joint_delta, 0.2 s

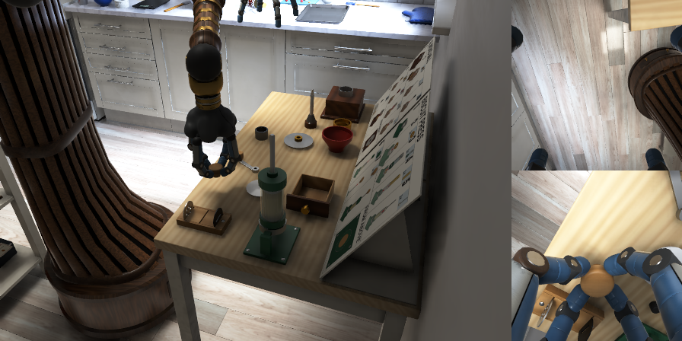R joints -36 88 109 119 102 75 123, 547 -399 957, 1 0 -100, 88 -47 1, 30, tips 0 -24 177, 25 0 177, 1 26 178, -25 0 177. L joints 60 100 -93 106 -81 84 -25, 662 346 1143, 0 0 -100, 35 -94 0, 195, tips 0 110 179, 110 0 179, 0 -110 179, -110 0 179. Torso joints 410. Base. Camera 719 -1293 1576, -6 82 -57, 100 6 -3

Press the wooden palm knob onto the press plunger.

R519541452492435521506486t500525484i464501476m500463475r535500476 L500505505499506504499500 T491 B500500500
